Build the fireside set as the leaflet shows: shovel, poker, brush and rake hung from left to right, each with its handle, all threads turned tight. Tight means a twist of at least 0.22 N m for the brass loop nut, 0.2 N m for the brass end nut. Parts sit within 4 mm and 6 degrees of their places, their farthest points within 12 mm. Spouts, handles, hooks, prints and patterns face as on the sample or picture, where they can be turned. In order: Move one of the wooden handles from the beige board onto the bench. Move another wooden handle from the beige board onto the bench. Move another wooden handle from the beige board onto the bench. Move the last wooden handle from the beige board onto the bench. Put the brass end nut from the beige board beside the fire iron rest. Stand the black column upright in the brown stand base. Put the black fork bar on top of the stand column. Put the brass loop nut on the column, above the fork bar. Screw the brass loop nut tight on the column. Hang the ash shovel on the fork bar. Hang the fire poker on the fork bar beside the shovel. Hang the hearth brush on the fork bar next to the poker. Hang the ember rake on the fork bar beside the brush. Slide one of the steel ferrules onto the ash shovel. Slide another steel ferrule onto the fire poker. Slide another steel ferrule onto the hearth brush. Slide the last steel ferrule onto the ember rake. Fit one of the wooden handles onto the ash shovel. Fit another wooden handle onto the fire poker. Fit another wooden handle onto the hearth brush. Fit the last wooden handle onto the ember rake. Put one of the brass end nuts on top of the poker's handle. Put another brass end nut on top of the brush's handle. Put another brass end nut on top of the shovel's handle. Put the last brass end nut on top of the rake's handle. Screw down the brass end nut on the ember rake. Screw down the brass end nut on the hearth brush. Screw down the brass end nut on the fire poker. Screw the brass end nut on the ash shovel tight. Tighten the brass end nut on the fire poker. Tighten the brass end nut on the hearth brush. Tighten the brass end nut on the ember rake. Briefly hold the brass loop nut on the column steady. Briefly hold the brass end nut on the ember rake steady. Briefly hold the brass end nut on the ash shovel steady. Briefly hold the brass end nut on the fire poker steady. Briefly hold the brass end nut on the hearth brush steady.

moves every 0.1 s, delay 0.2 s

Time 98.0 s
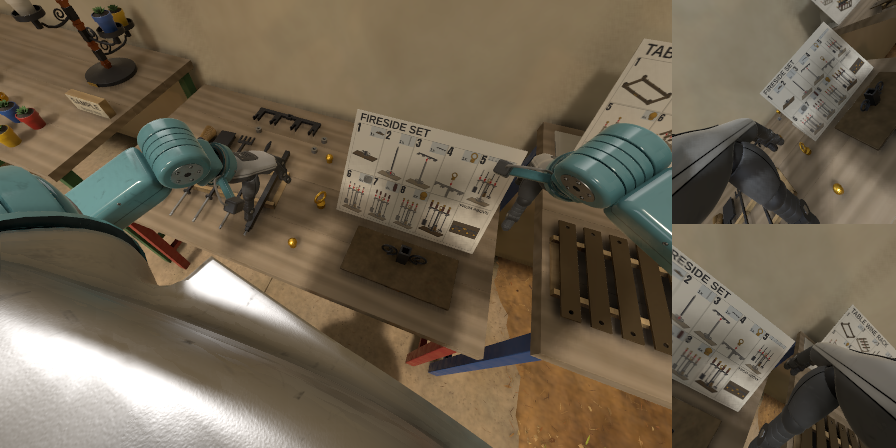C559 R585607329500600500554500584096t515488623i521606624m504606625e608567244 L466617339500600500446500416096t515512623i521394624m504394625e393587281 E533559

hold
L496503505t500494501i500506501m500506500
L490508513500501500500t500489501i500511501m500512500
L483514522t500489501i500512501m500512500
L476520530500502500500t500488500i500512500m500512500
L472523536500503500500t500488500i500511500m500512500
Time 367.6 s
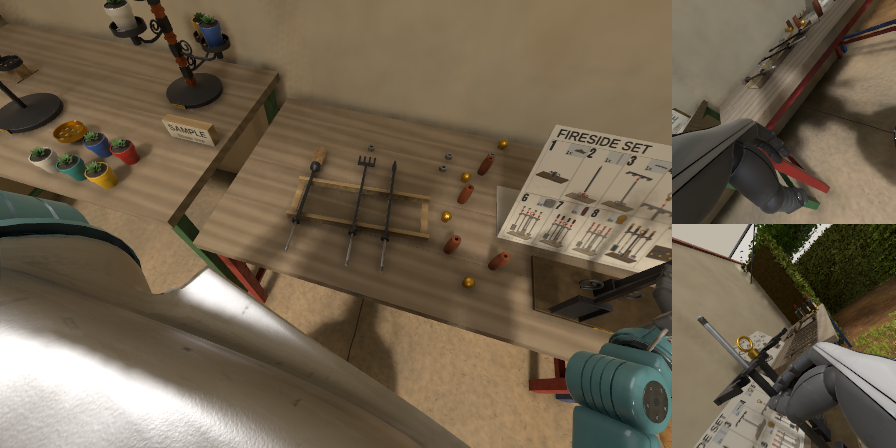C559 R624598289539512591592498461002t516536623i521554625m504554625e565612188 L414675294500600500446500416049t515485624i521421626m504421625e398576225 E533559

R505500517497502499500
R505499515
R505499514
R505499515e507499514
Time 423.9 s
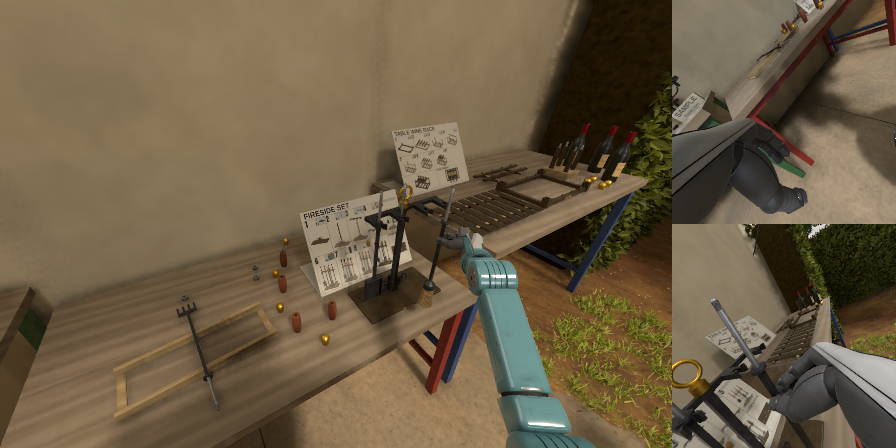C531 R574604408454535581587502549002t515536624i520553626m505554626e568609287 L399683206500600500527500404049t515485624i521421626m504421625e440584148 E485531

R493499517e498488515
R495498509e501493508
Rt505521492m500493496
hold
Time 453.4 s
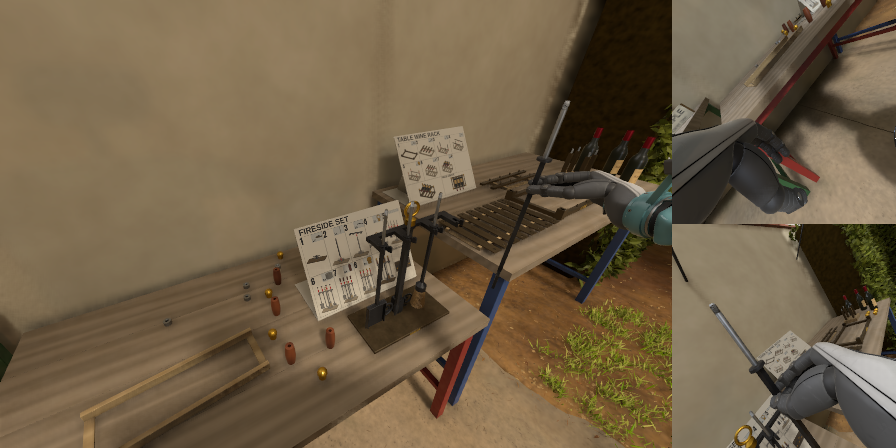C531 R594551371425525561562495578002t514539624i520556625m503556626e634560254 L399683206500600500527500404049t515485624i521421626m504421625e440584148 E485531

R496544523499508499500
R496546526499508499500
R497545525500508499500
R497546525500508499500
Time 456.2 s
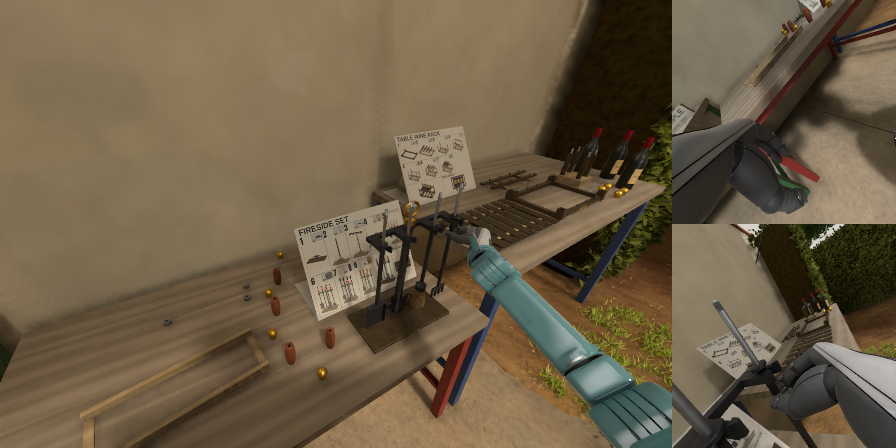C531 R581604414455531584587495548002t514539624i520556625m503556626e594596291 L399683206500600500527500404049t515485624i521421626m504421625e440584148 E485531

hold
hold
hold
hold
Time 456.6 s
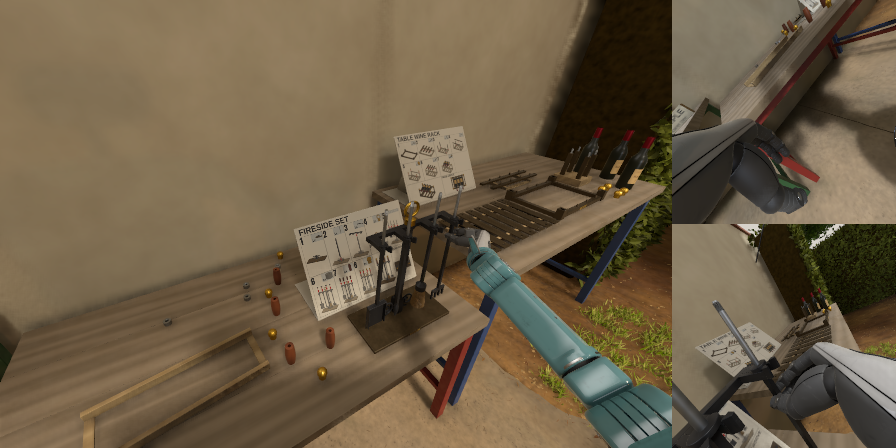C531 R581606414455531584587495548002t514539624i520556625m503556626e594597291 L399683206500600500527500404049t515485624i521421626m504421625e440584148 E485531

R500500500t502516494i500489496m501493497
Rt500506498i500496499m500498499
Rt500499500i500501500m500501500
Rt500499500m500501500
Rt500499500i500502500m500502500
Rt500498500i500502500m500502500
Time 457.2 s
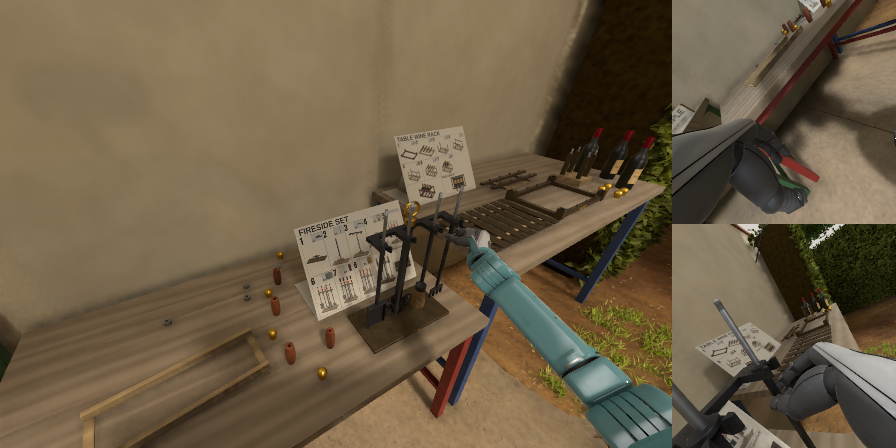C531 R581606414455531584587495548005t514537625i521557625m503557626e594597291 L399683206500600500527500404049t515485624i521421626m504421625e440584148 E485531

Rt500494500i500506500m500506500
Rt501491500i500509500m500509500
R500501500i500506500m501507499
Ri500503500
hold
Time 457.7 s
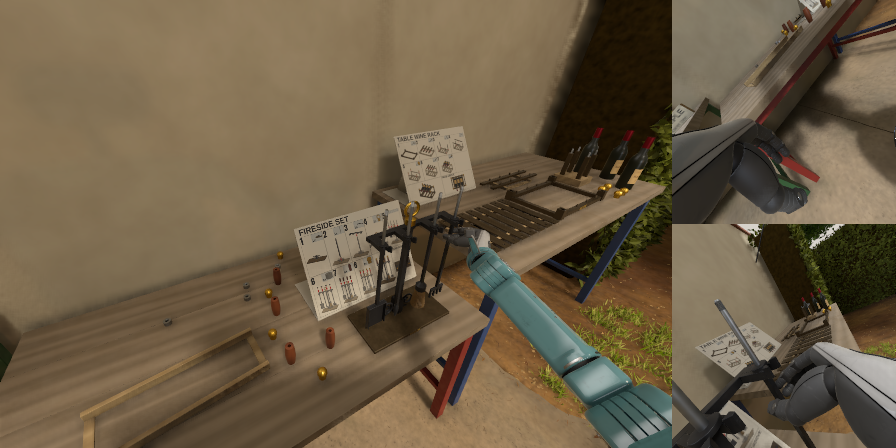C531 R581606414455531584587495548020t515530625i521565625m503565626e594597291 L399683206500600500527500404049t515485624i521421626m504421625e440584148 E485531

hold
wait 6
R505500490e512499492
R512498479499501499500t500498500i500502500m500502500
R520489472496502499500t500492500i500508500m500507500
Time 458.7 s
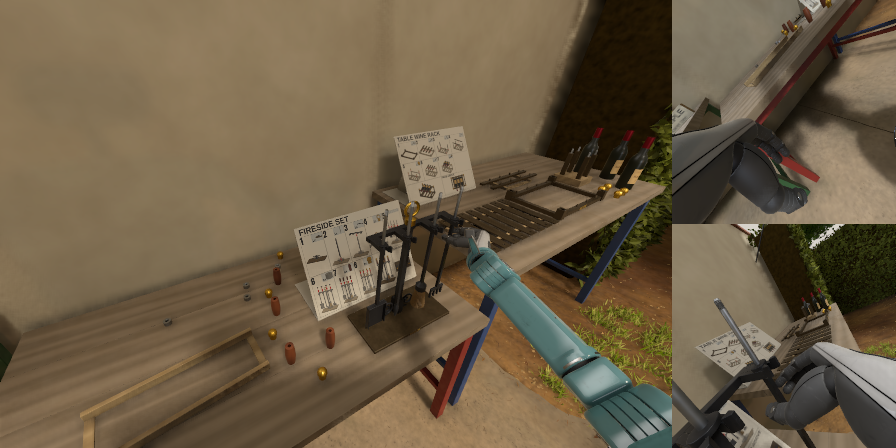C531 R581606414455531584587495548025t515527625i521566625m504567625e594597291 L399683206500600500527500404049t515485624i521421626m504421625e440584148 E485531

R525478471493502498500
R526464478488503497500
R526454486484505496500
R526450490483505495500e524454511
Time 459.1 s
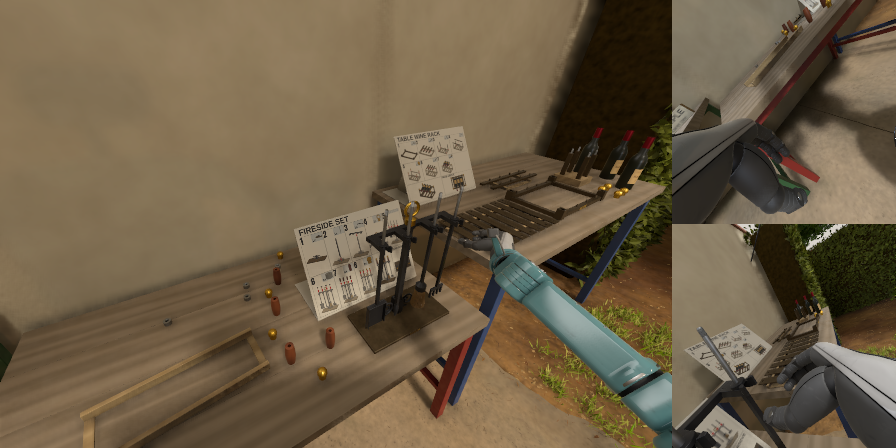C531 R590600402459538583589496546038t515521625i521573625m504573625e606593283 L399683206500600500527500404049t515485624i521421626m504421625e440584148 E485531

R526450491483505495500e516457513
R526450491482506496500e507463517
R526450491482506496500
R525452492483505496500
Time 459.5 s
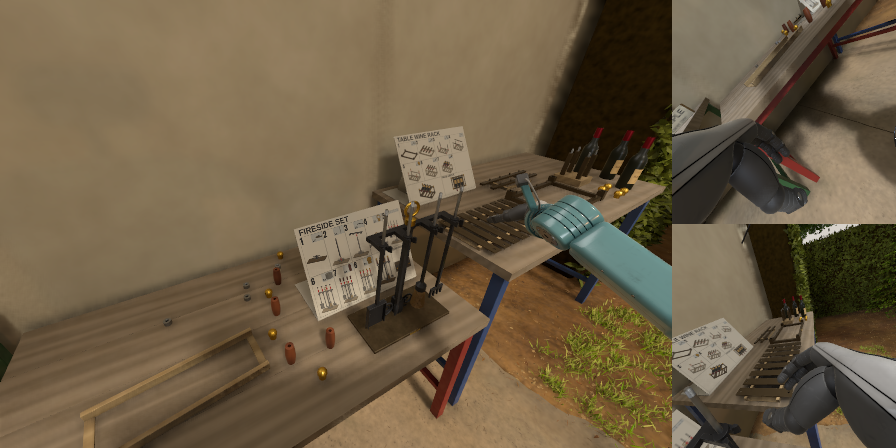C531 R602580398468560574592501539040t515519625i521574625m504574625e617576286 L399683206500600500527500404049t515485624i521421626m504421625e440584148 E485531

R523455492484505496500
R517466493488504497500
R512476496492502497500
R507488498496501498500
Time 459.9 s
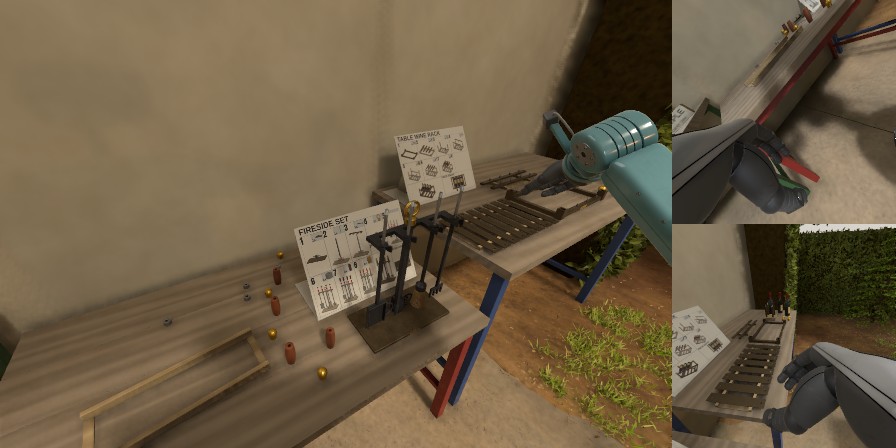C531 R612561393477577559595505531040t515519625i521574625m504574625e614563295 L399682206500600500527500404049t515485624i521421626m504421625e440584148 E485531

hold
R500500500
hold
hold
hold
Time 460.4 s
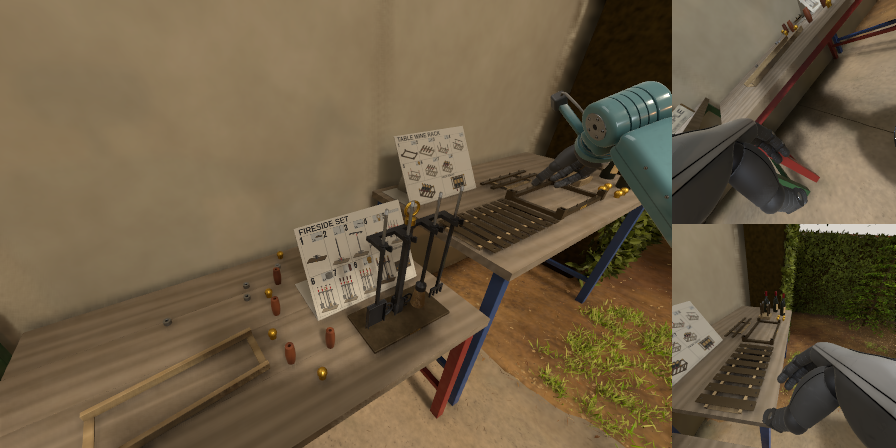C531 R615556392480581555595504529040t515519625i521574625m504574625e612559299 L399682206500600500527500404049t515485624i521421626m504421625e440584148 E485531

R500500501
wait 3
B499500504
B497502516
R500500500 B494504532
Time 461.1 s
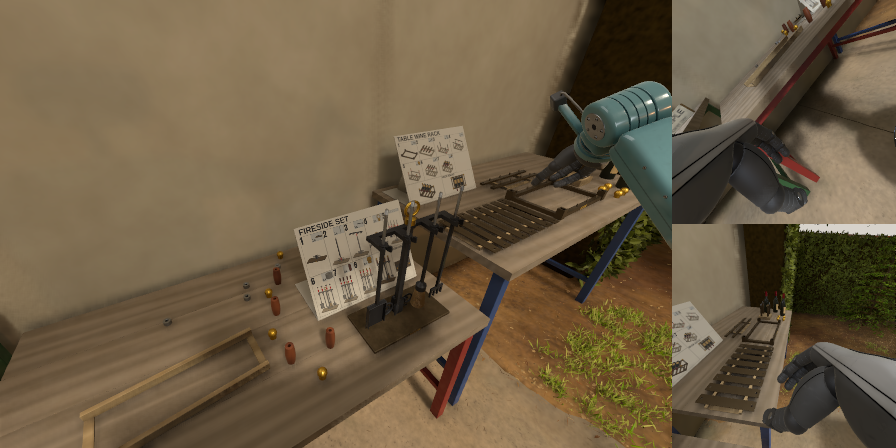C531 R615556393480581555595504529040t515519625i521574625m504574625e612559299 L399682206500600500527500404049t515485624i521421626m504421625e440584148 E485531

B491505547
B488506558
B487506565
B487506567
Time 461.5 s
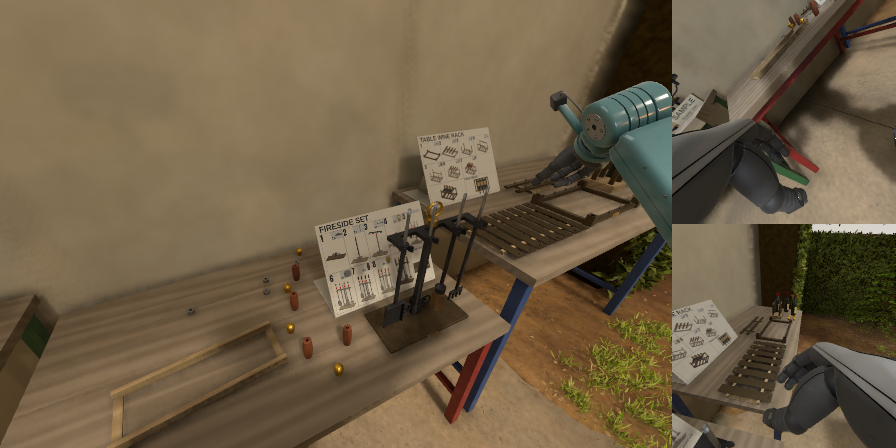C531 R615556393479581555595504529040t515519625i521574625m504574625e612559299 L399682206500600500527500404049t515485624i521421626m504421625e440584148 E485531

B488506564
B489506557
B491505545
B494503530
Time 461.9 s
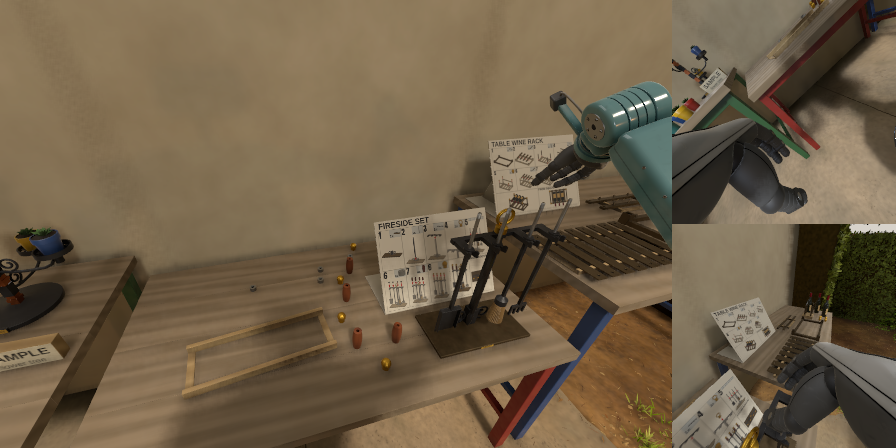C531 R615556393480581555596504529040t515519625i521574625m504574625e612559299 L399682206500600500527500404049t515485624i521421626m504421625e440584148 E485531

B498501514
B505499508
B515497513
B528494524
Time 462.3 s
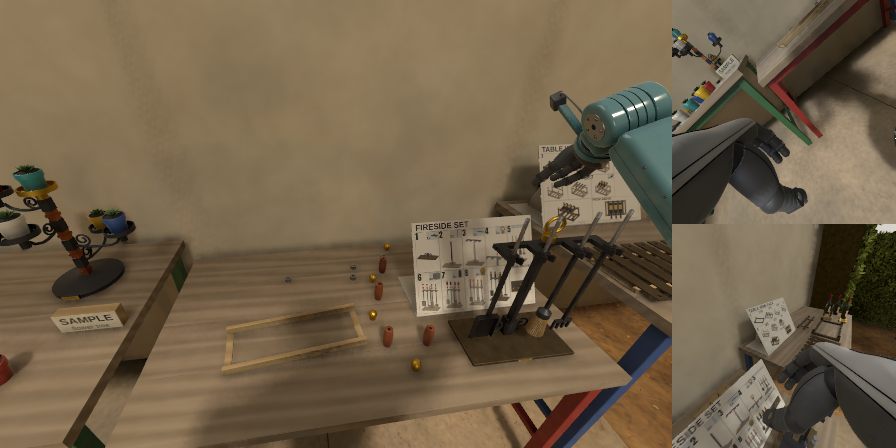C531 R615556393480581555596504529040t515519625i521574625m504574625e612559299 L399682206500600500527500404049t515485624i521421626m504421625e440584148 E485531

B540492536
B549490545
B556490551
B560489555
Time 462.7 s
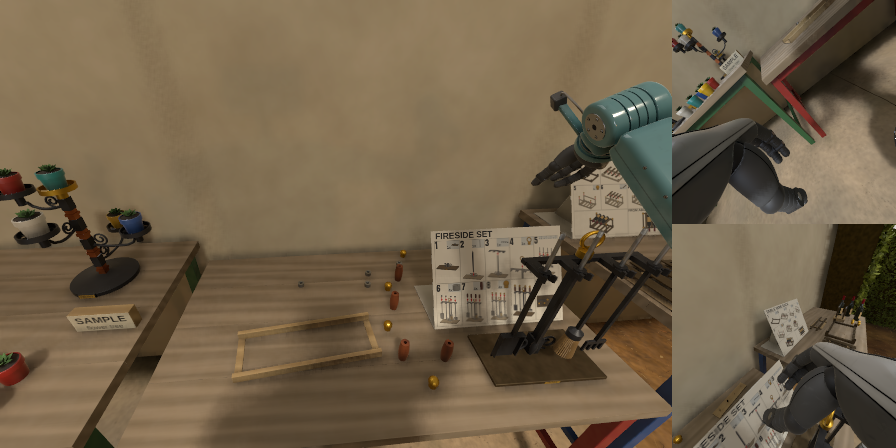C531 R615556393479581555595504529040t515519625i521574625m504574625e612559300 L399682206500600500527500404049t515485624i521421626m504421625e440584148 E485531

B561489556
B560489555
B556490552
B550491546
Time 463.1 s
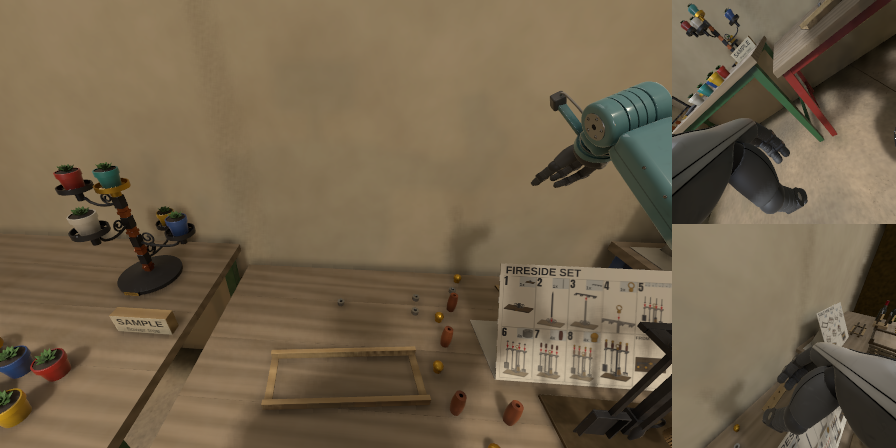C531 R615557393480581555595504529040t515519625i521574625m504574625e612559299 L399682206500600500527500404049t515485624i521421626m504421625e440584148 E485531

B541492537
B529494527
B517496516
hold
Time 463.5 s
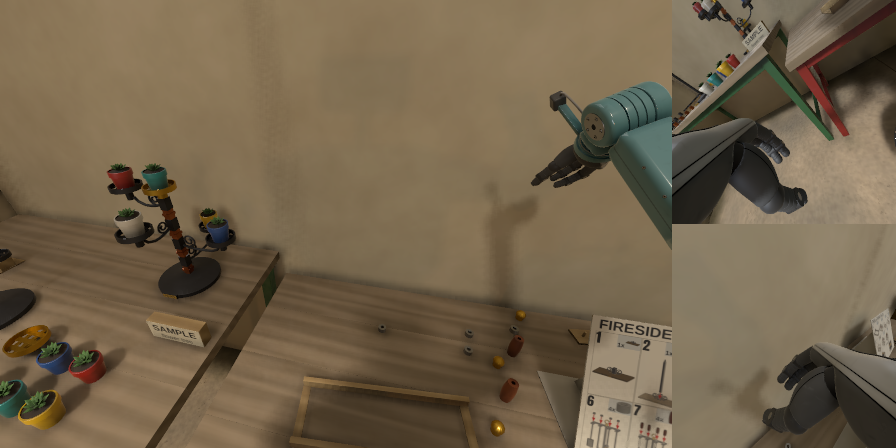C531 R615557392480581555596504529040t515519625i521574625m504574625e612559299 L399682205500600500527500404049t515485624i521421626m504421625e440583147 E485531

hold
B500500500
R499503500e498505502 L500502500
R499511503e495515505 L500508500e503509503
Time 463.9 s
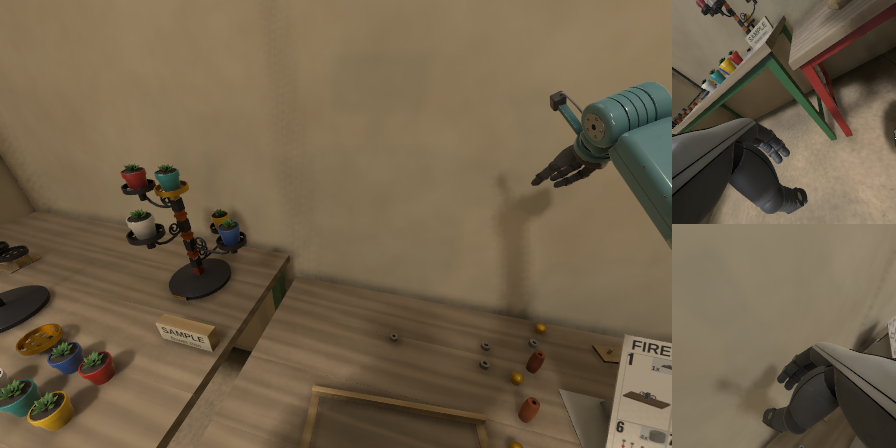C531 R615556393480581555596504529040t515519625i521574625m504574625e612559299 L399682206500600500527500404049t515485624i521421626m504421625e440584148 E485531

R500518502499500500500e493525508 L500515500e506516505
R500523501e494531508 L500522499e507522507
R499528501e495535507 L500527500499500500500e507526510
R499526501e496533506 L500526500e507525510
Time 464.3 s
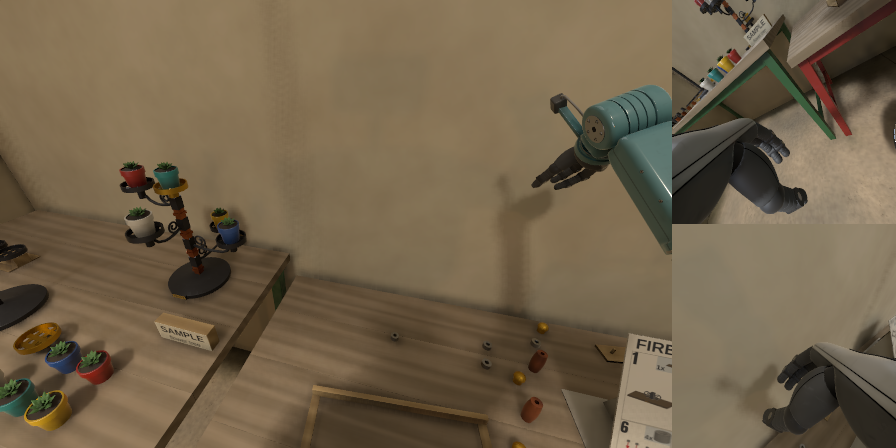C531 R615557392479581555596504529040t515519625i521574625m504574625e610561300 L400683204500600500527500404049t515485624i521421626m504421625e441584148 E485531

R500523500e496530506 L500522500e506522508
R500520500e497527506 L501520499e506520507
R500520500e497527506 L500520500e506521508
R500520500e497526507 L500520500e506521508
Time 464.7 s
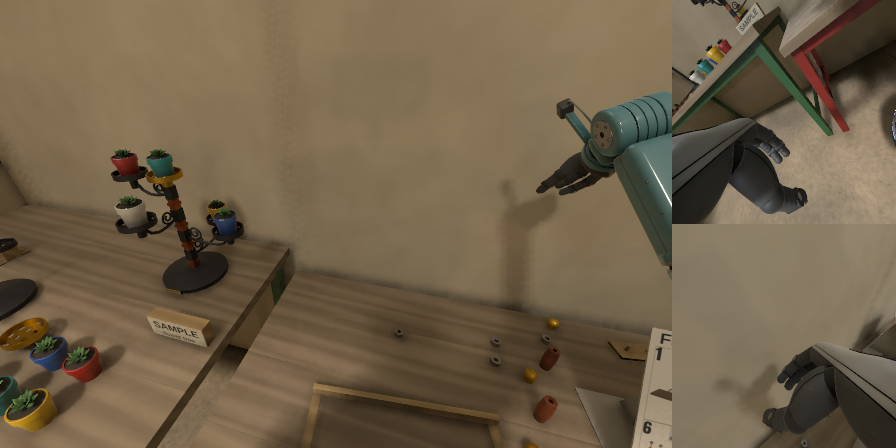C531 R616559388479581555595504529040t515519625i521574625m504574625e610566298 L401684200500600499527499404049t515485624i521421626m504421625e445585147 E485531

R500519500e497526507 L500519500e506520508
R500519500e496526507 L500519500e506521509
R500518500e496526507 L500519501e506521509
R500518499e495527508 L500520501e507522510
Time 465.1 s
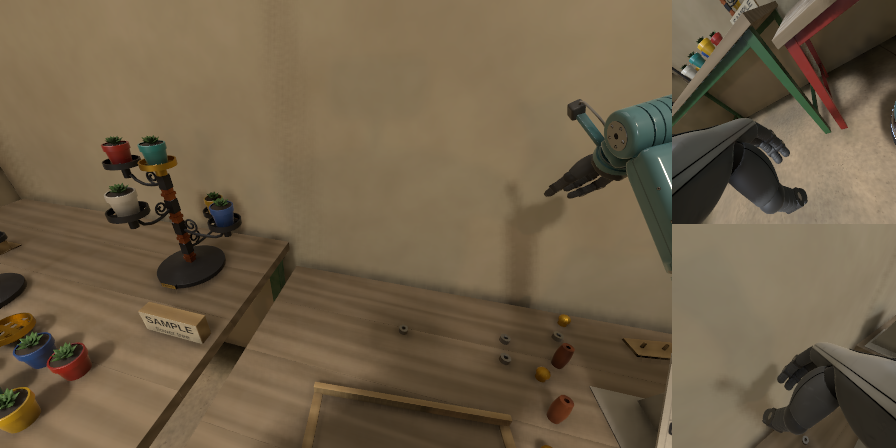C531 R617559383480581555596504529040t515519625i521574625m504574625e610569296 L402683195500600499527499404049t515485624i521421626m504421625e449585147 E485531

R500516499e494527510 L500517500e508521510
R500510499e493522511 L499512501501500500500e508517508
R501503499e493512508 Le506510505
Re496504503
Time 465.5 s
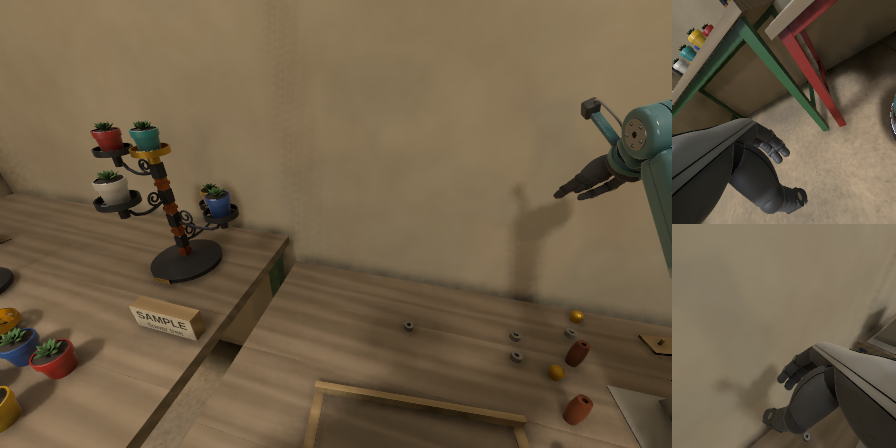C531 R618557379480581555596504529040t515519625i521574625m504574625e609571295 L403682191500600499527499404049t515485624i521421626m504421625e453585146 E485531

R500499499501500500500
hold
hold
R504509499497501499500
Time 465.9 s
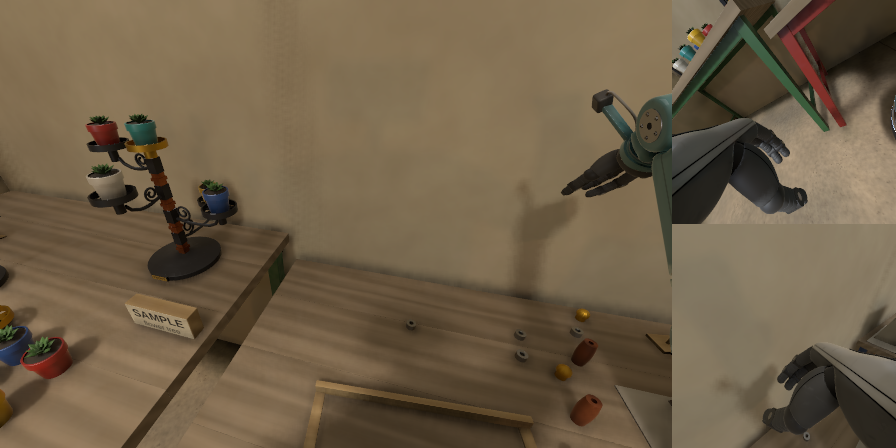C531 R619555377479581555596504529040t515519625i521574625m504574625e607571296 L404681190500600500526500404049t515485624i521421626m504421625e455585146 E485531

R508520498495502499500
R512531497493502498500
R515539495491503498500
R517544494489504497500
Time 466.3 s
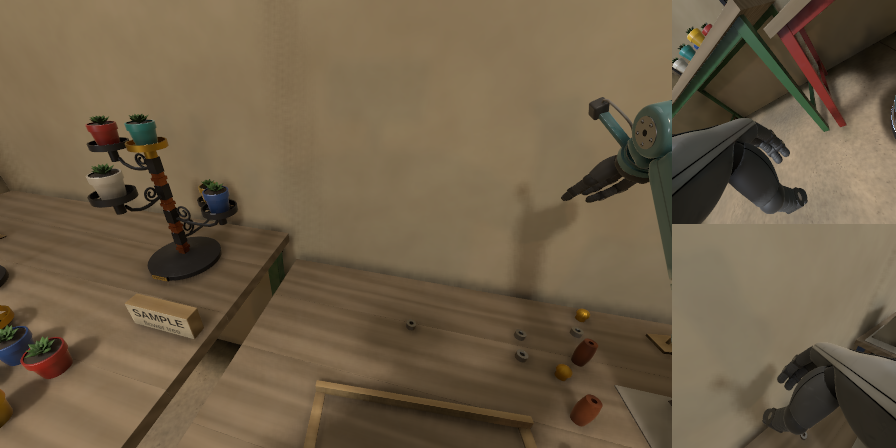C531 R620559376481583553596504528040t515519625i521574625m504574625e608573295 L404681190500600500526500404049t515485624i521421626m504421625e455585146 E485531

R517546495489504497500
R517546495489504497500
R518546494489504497500
R518546495489504497500
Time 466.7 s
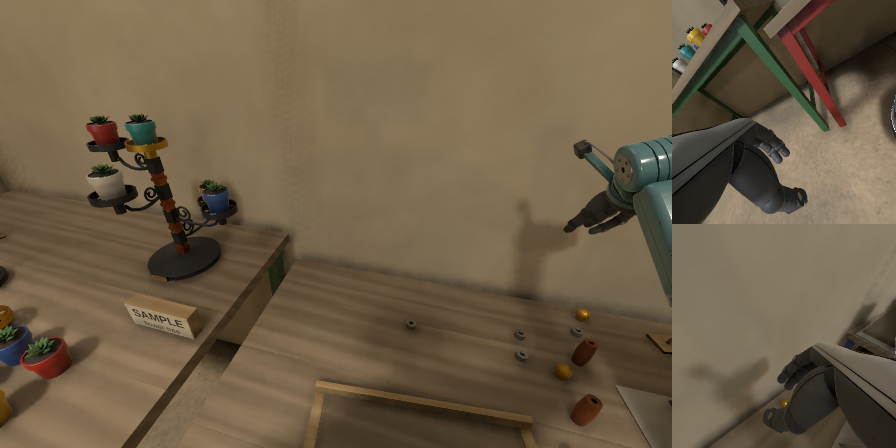C531 R627577374486590541597504523040t515519625i521574625m504574625e610578290 L404681190500600500526500404049t515485624i521421626m504421625e455585146 E485531

R517546495489504497500
R517546495489504497500
R518546494489504497500
R518546495490503497500
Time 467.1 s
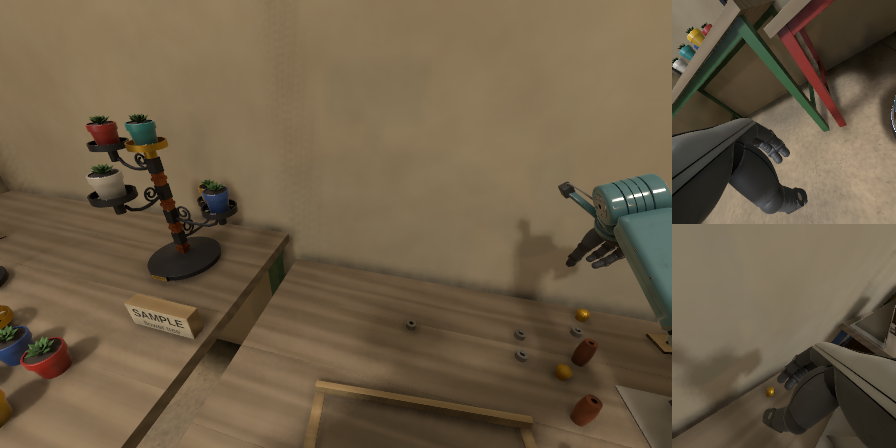C531 R635597371492596526599504516040t515519625i521574625m504574625e609581288 L404681190500600500526500404049t515485624i521421626m504421625e455585146 E485531

R517545495490503497500
R516543495490504498500
R515539495491504498500
R512531497493502498500
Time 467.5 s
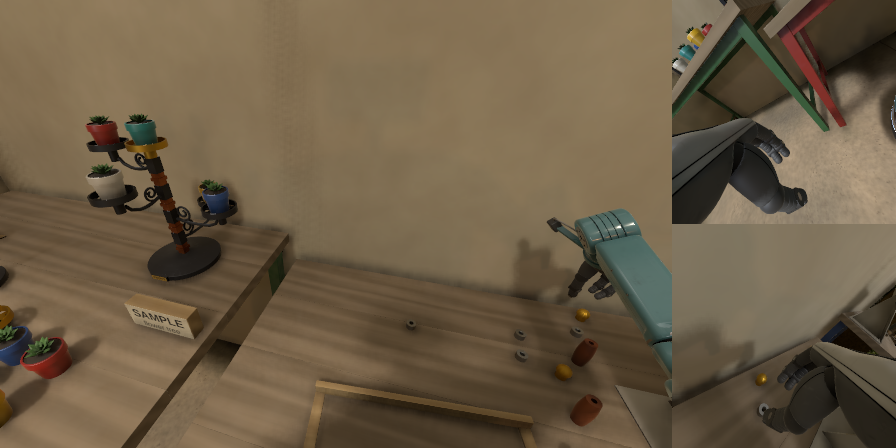C531 R643616368497599511599502511040t515519625i521574625m504574625e607583289 L404681190500600500526500404049t515485624i521421626m504421625e455585146 E485531

R508521498495501498500
R504510499
hold
hold
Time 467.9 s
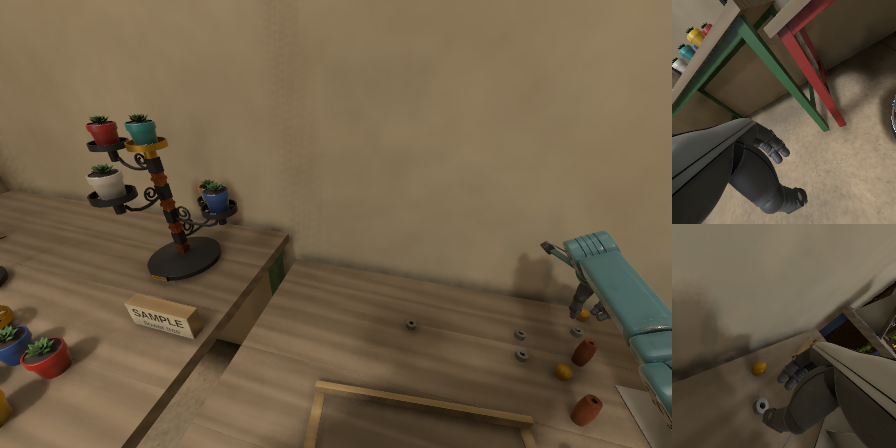C531 R648630366500600500600500507040t515519625i521574625m504574625e603582293 L404681190500600500526500404049t515485624i521421626m504421625e455585146 E485531

hold
R500509500
R500518500500501500500
R500523500
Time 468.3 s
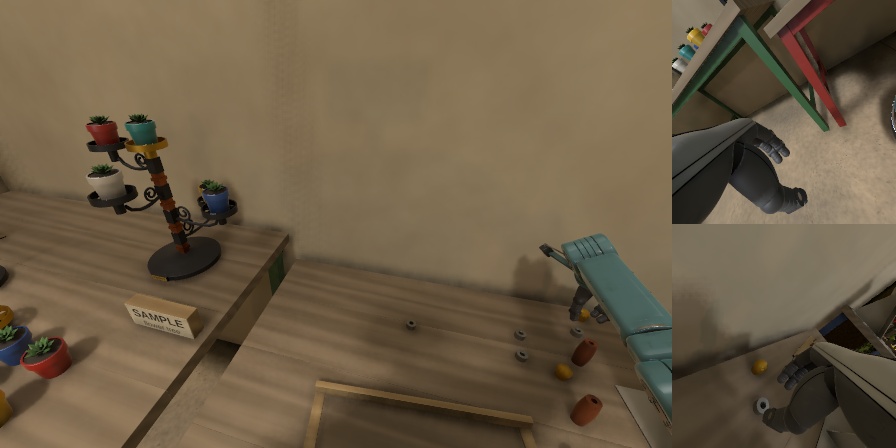C531 R649631366500600500600500507040t515519625i521574625m504574625e603582293 L404681190500600500527500404049t515485624i521421626m504421625e455585146 E485531

R500522500
R500520500
R500516500
R500509500
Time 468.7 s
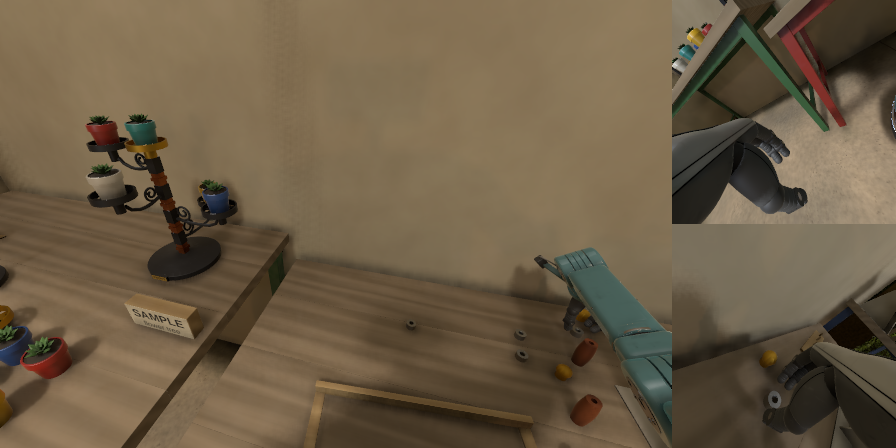C531 R649640366500600500600500506040t515519625i521574625m504574625e600583295 L404681190500600500527500404049t515485624i521421626m504421625e455585146 E485531

hold
hold
Rt500505500i501497500m500497500
Rt500507500i501495500m500495500
Ri500495500
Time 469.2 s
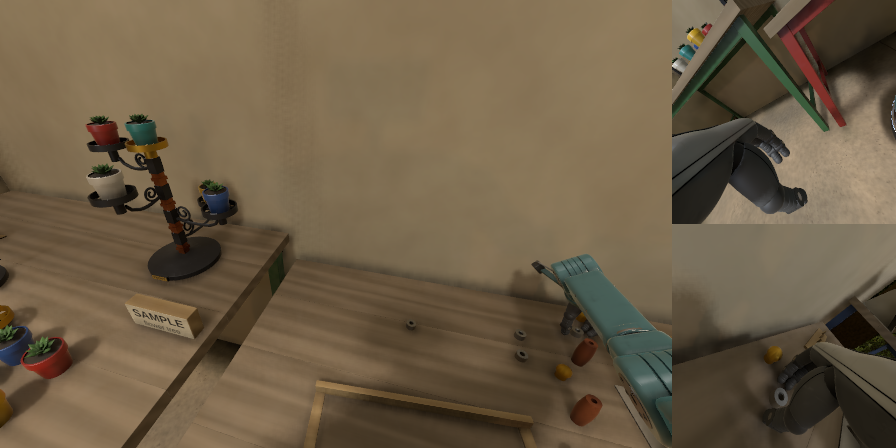C531 R649643366500600500600500506040t515519625i521574625m504574625e599583296 L404681190500600500527500404049t515485624i521421626m504421625e455585146 E485531

Rt501506500i500495500m500495500
Rt501506500i500495500m500495500
Rt501506500i500495500m500495500
Rt500507499i500495500m500495500
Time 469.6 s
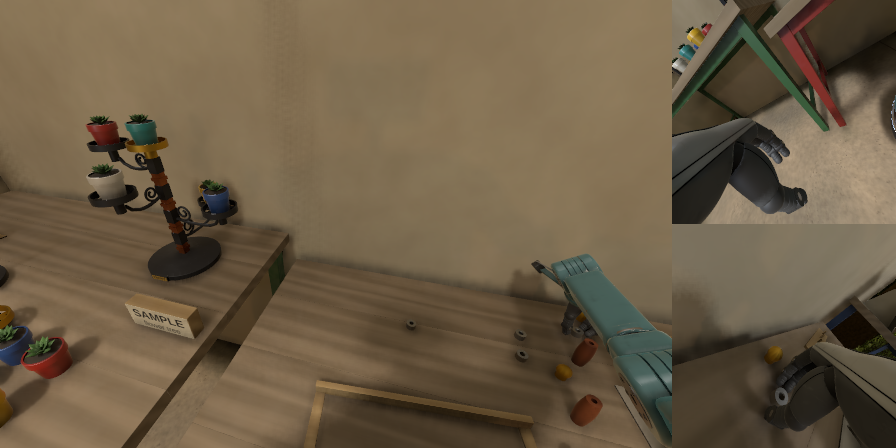C531 R649643366500600500600500506030t514523625i521569625m504569625e599583296 L404681190500600500527500404049t515485624i521421626m504421625e455585146 E485531

Rt500507499i500495500m500495500
Rt500507499i500495500m500495500
Rt500501500i500494500m500498500
Rt500502500i500499500
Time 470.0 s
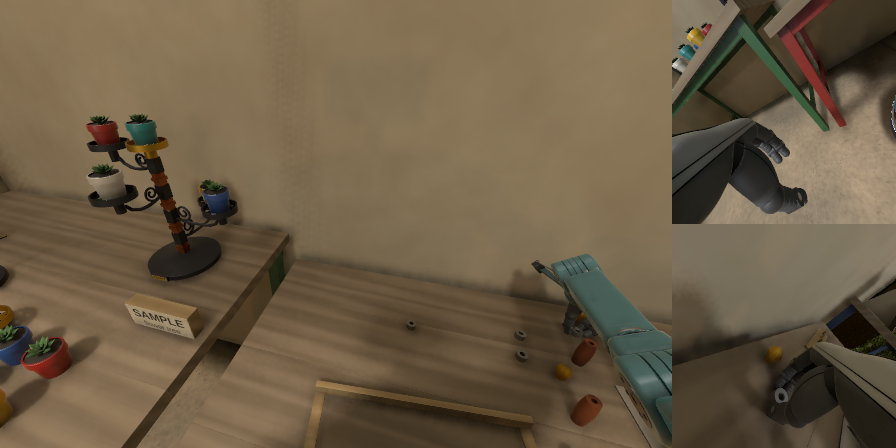C531 R649643366500600500600500506019t515528625i521562626m504563625e599583296 L404681190500600500527500404049t515485624i521421626m504421625e455585146 E485531

Rt501507498i500497498m500498499
Rt501513496i499494497m500496498
Rt501515495i499492497m500495498
Rt501513496
